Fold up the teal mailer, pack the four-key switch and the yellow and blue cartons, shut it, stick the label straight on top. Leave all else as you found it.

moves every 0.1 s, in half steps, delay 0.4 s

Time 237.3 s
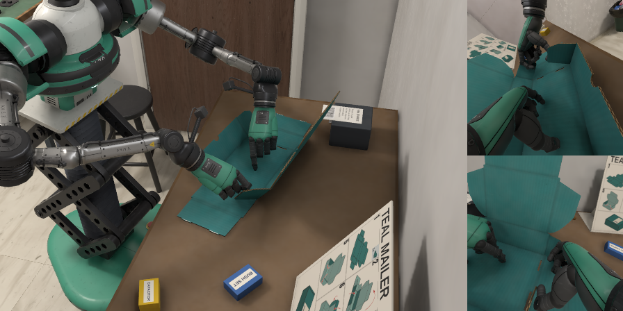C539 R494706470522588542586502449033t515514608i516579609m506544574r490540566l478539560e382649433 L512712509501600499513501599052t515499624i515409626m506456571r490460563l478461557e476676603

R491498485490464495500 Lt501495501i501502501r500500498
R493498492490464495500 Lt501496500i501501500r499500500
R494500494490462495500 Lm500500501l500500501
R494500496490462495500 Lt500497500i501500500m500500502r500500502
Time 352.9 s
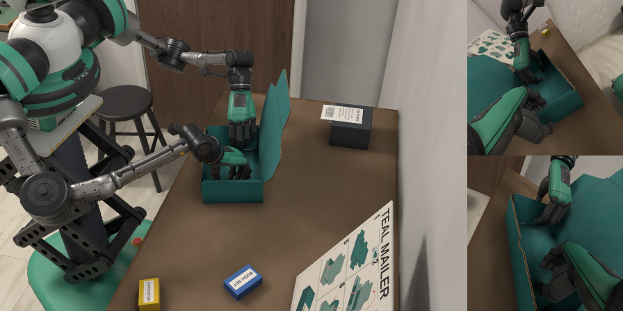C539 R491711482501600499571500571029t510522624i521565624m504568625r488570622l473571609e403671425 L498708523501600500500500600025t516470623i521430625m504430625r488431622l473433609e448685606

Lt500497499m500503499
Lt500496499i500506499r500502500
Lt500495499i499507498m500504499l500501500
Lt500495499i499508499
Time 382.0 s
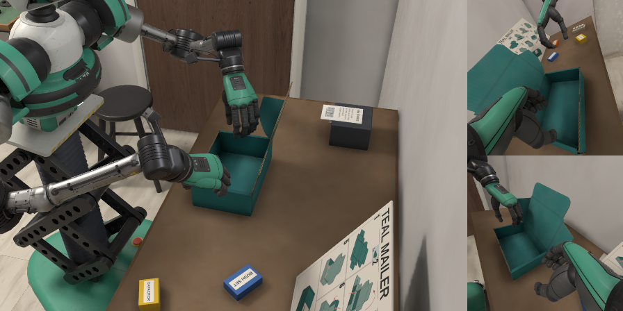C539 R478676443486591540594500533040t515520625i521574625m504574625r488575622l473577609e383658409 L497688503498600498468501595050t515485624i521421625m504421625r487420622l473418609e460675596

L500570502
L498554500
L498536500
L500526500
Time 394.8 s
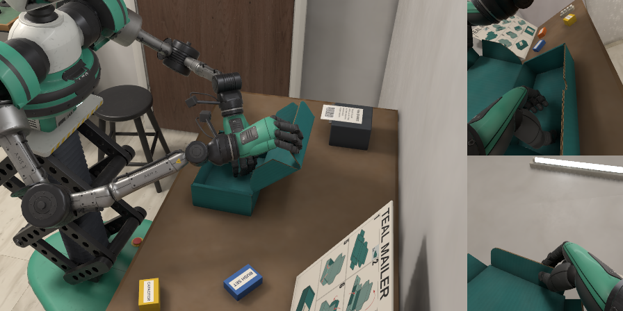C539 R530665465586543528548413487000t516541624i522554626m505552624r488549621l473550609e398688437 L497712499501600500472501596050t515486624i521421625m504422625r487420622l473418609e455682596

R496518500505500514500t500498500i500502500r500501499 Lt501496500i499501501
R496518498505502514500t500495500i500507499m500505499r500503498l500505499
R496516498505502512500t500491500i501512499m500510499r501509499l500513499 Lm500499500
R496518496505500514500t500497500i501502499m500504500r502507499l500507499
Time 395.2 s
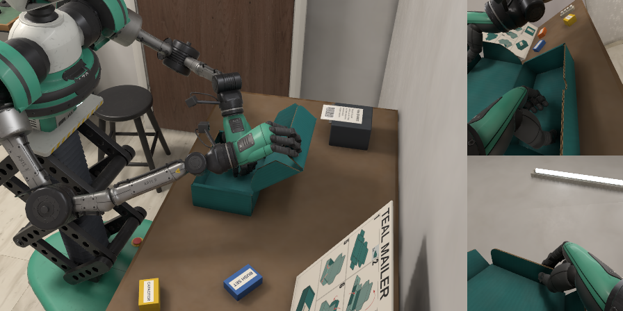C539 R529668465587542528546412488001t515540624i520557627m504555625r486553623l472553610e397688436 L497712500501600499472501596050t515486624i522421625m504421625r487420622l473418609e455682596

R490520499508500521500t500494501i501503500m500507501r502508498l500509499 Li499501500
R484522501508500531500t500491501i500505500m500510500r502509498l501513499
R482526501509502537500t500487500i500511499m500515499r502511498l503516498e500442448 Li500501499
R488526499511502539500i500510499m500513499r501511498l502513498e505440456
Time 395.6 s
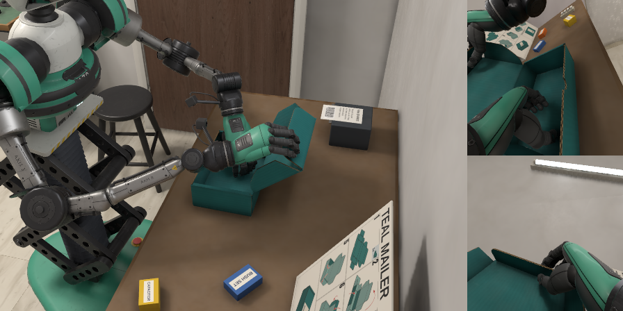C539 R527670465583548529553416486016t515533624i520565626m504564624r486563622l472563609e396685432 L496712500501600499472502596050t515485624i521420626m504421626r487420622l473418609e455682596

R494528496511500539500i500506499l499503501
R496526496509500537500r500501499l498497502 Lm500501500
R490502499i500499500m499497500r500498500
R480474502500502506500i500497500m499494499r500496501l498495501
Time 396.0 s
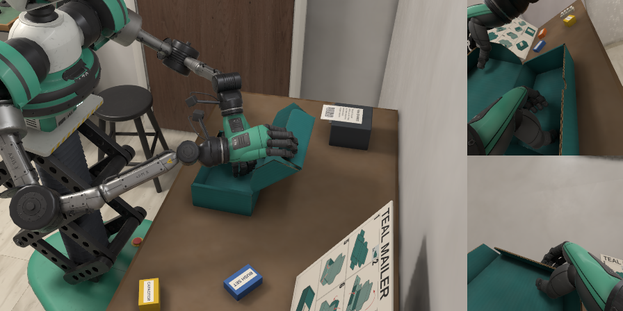C539 R523673466572562532569430481038t515523624i521575626m504578625r489579621l474578608e396675423 L496712500501600499472501596050t515485624i521420626m504420625r487420622l473418609e455682596

R478458504500502498500i500496501m499493500r500494501l498494501
R484454503500500494500i500497500m499493500r499494501
R498452498499500492500m500494500r499495501l498495500 Lt502497501
R504452496497500492500t500495501i500504500m500502501r499499501l498501500 L500520504
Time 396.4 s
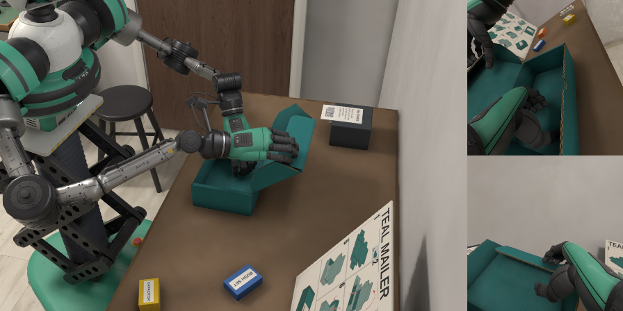C539 R521673467560572535580444478046t515520624i521578625m504584625r490585620l474580609e397668419 L496712500501600500472501596050t515486624i521421625m504420625r487420622l473418609e455682596

R479460490498500502500r499501501l499505500e486470479 L500484504m499501501
R446470482497500512500m500503500l500507500e465456463 L500440504
R428474477495498516500t500498500l501504500 L500402502498498500500t500501500
R422474478495498518500 L495396508500496500500
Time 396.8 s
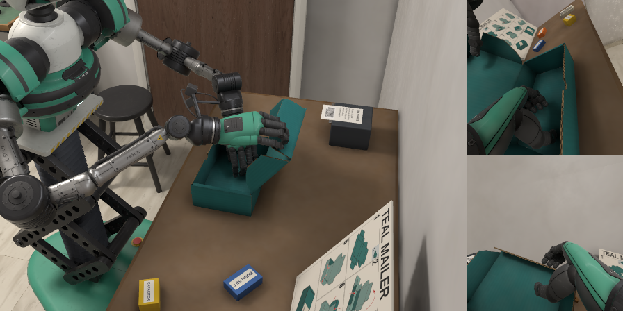C539 R518662467564569534577440479041t515519624i521575625m504576624r489578621l472575609e396666417 L496712500501600500472500596050t515486624i521421625m504420625r487420622l473418609e455682596

R424474478496498520500 L492408521500490500500t499503499i500499500m501499499
R428478477496498520500 L491424535500482500500
R434486473496498520500 L486440549500474500500t499501500
R439492465492498521500m500500501 L483450560500468500500
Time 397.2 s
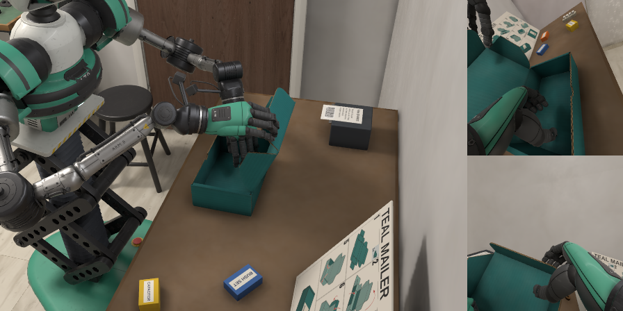C539 R506656464558575532581445481050t515515625i521579626m504579625r488580622l472582609e387657410 L496698500500600500471500596047t516484625i521421625m503421626r487420622l473418609e459677596

R446504454488500521500 L487458565500464500500
R456516445486502521500 L497462568500464500500
R467530436484504523500 L514470571498466500500
R474540428480506524500 L532476574498468498500
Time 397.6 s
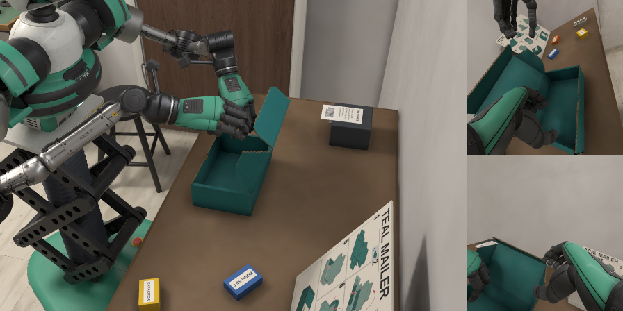C539 R491652458547583530588457483050t515514625i521579626m504579625r488580622l473582609e377649405 L494683509501600500457501590050t515486624i521421625m504420625r487420622l473418609e459673603

R478544423478506524500 L550482574496470496500
R480546419478506524500 L564484575496472494500
R480548421478506524500 L570488575495474492500
R480546425478506522500 L574490575495474492500
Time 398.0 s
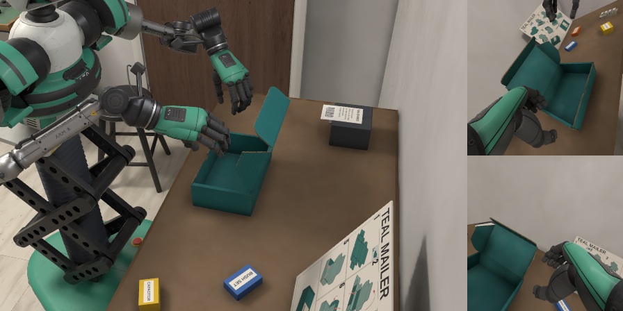C539 R482657445533592519594469485050t515514625i521579626m504579626r488580622l473582609e369645403 L494675524502600498435503576050t515486625i521420625m504420625r487420622l473418609e455670614

R486528455485504513500 L574488575495474492500
R495510484 L570488569495476492500e484482529
L544494545496484494500
hold
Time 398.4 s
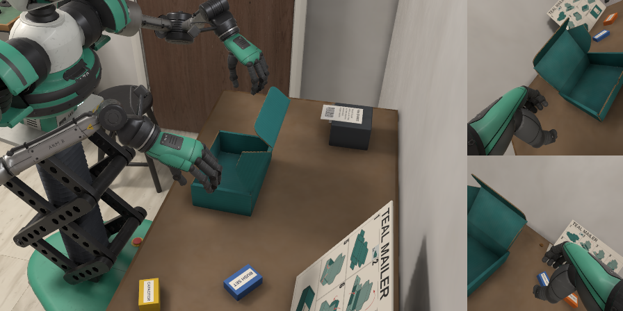C539 R477667428517598502597483485050t515514625i521579626m504579626r488580622l473582609e366644403 L508672540507600495421509561050t515486625i521420625m504420625r487420622l473418609e451667623

hold
hold
hold
hold
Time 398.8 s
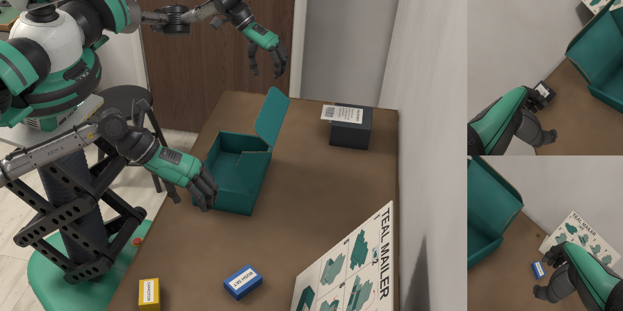C539 R475669424514599497598486484050t515514625i521579626m504579626r488580622l473582609e366644403 L520670551512599493414514549050t515486625i521420625m504420625r487420622l473418609e448664627

R498498502 L496498502
hold
R498498500
hold
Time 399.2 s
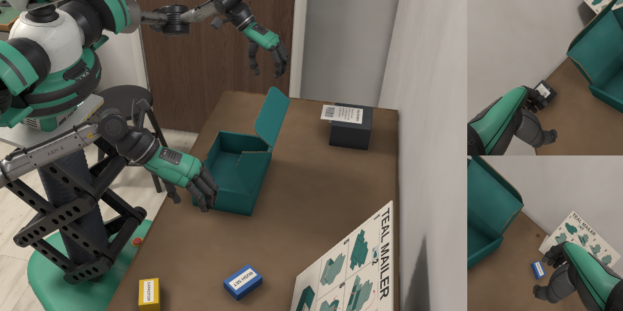C539 R475669424514599497598486484050t515514625i521579626m504579626r488580622l473582609e366644403 L520670551512599493414514549050t515486625i521420625m504420625r487420622l473418609e448664627

hold
R498500496500502500500
R490502477502516500500t500495500i500505500m500505500r500505500l500504500
R480504453502530502500
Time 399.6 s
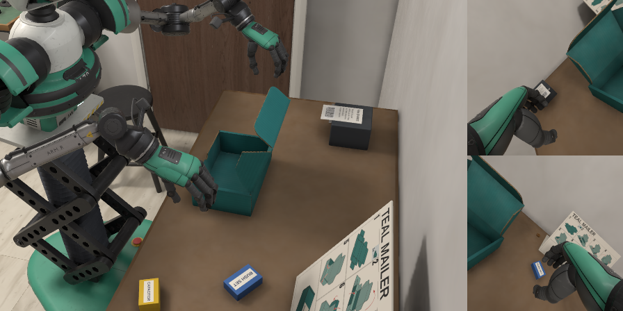C539 R475669424514599497598486484050t515514625i521579626m504579626r488580622l473582609e366644403 L520670551512599493414514549050t515486625i521420625m504420625r487420622l473418609e448664627

R475504442502536502500l500504500
R475504440502536502500
R475504440502536502500
R477504442502536502500
R477504442502536502500
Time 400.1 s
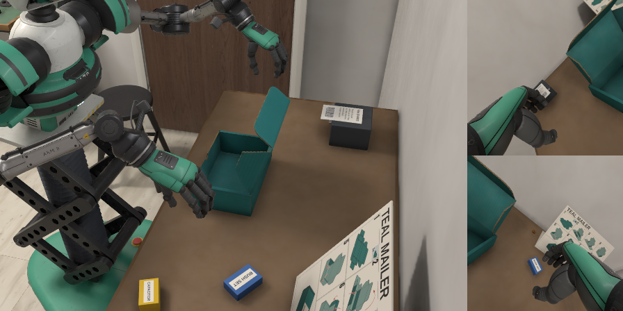C539 R472670417513599497594487470058t515510625i521583626m504584626r488584622l472585609e362643403 L520670551512599493414514549050t515486625i521420625m504420625r487420622l473418609e448664627

R475504442502538502500
R475504442502538502500
R478504444502536502500
R480504447502536502500
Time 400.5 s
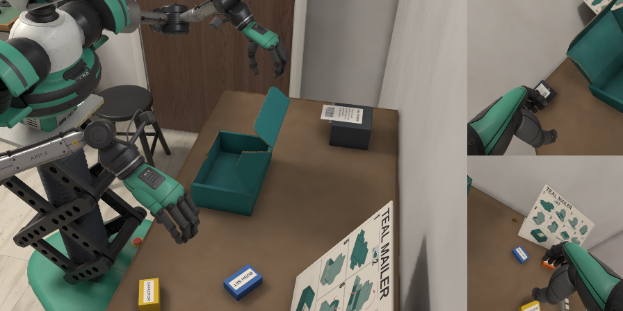C539 R467671405511599496583489446059t515510625i521584626m504584626r488585622l472587609e359641403 L520670551512599493414514549050t515486625i521420625m504420625r487420622l473418609e448664627

R480506451500536504500e510498499
R483506457500536504500e512498499
R485506459502536502500
R485508459502536502500
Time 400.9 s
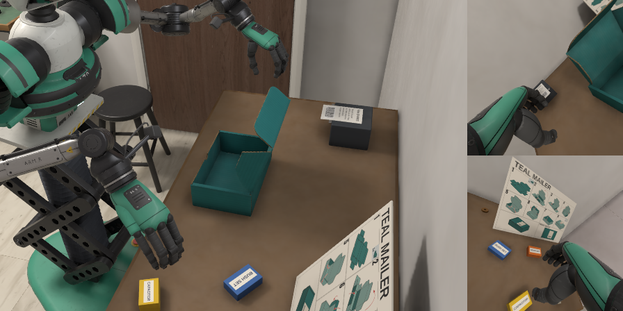C539 R462671392509600496565491425060t515510625i521584626m504584626r488585622l472587609e358641403 L520670551512599493414514549050t515486625i521420625m504420625r487420622l473418609e448664627

R483508461502536502500 L498500500
R485506461502536502500
R485506461500536502500
R485506461500536502500
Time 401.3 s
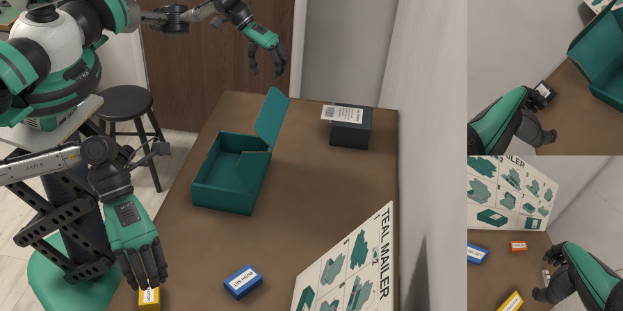C539 R458673383506600496543494410060t515510625i521584626m504584626r488585622l473587609e361641403 L520670551512599493414514549050t515486625i521420625m504420625r487420622l473418609e448664627

R483508461502536502500
R485508461502536502500
R485506459502536502500
R485506461502536502500
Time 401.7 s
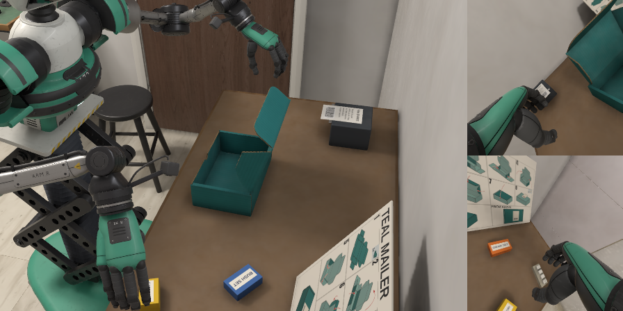C539 R455675374504600496517496402060t515509625i521584626m504584626r488585622l473587609e365643403 L519670551512599493414514549050t515486625i521420625m504420625r487420622l473418609e448664628

R485508461502536502500
R485510463500536502500
R485518465500532502500
R490540473500524502500
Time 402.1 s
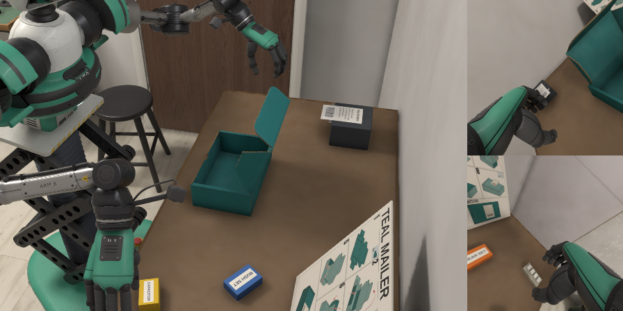C539 R451676365502600498490498401060t515509625i521584626m504584626r488585622l473587609e370645403 L519670551512599493414514549050t515486625i521420625m504420625r487420622l473418609e448664628

R493564483500514502500
R496584494500506500500e500518502
R498590498e496518502
R498560500
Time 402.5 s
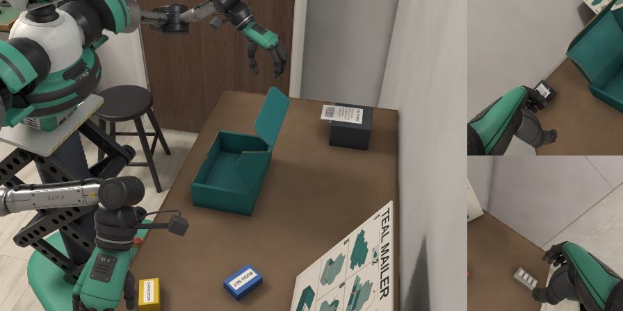C539 R448680358501600500466500406060t515509625i521584626m504584626r488585622l473587609e376647404 L519670551512599493414514549050t515486625i521420625m504420625r487420622l473418609e448664628

R498520500500500500500
hold
R500498502
R500502502
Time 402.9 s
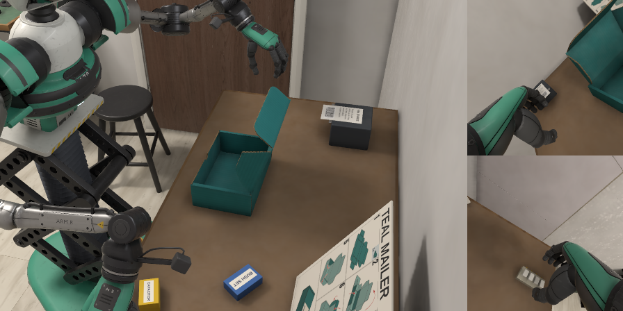C539 R448697356500600500461500408060t515509625i521584626m504584626r488585622l473587609e376651405 L519670551512599493414514549050t515486625i521420625m504420625r487420622l473418609e448664628

R500516500
R500530498
R502538498
R502538498
